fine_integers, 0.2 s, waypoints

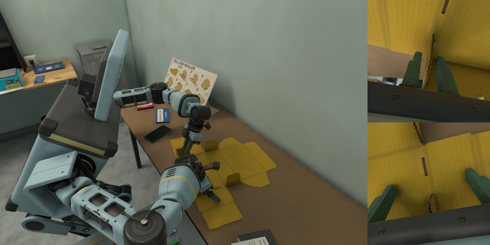R 580 -201 19, 50 8 -86, 16 -99 -1, 110. L 511 16 55, -35 -6 -93, 16 -99 0, 23. Base. Camera 386 -755 783, 12 80 -59, 98 -17 -3
57992,-20121,1943,-29804,-2306,-8045,11000,51139,1645,5463,30481,2424,-5653,2329,0,0,0

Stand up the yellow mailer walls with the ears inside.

58156,-20235,744,-29804,-2306,-8045,11000,56035,2313,5092,30739,2447,-4533,3013,14,2,0
